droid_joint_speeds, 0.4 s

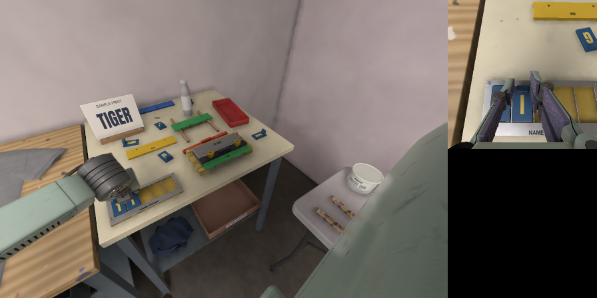R joints -66 104 86 139 112 69 -74, 684 -43 41, 57 -7 -82, -12 -99 1, 27. Torso joints 618. Camera 221 -54 516, 58 -48 -66, -64 -77 0

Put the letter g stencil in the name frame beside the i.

[0.07, 0.09, -0.17, -0.17, -0.38, -0.01, 0.42, 0.78, 0.000]
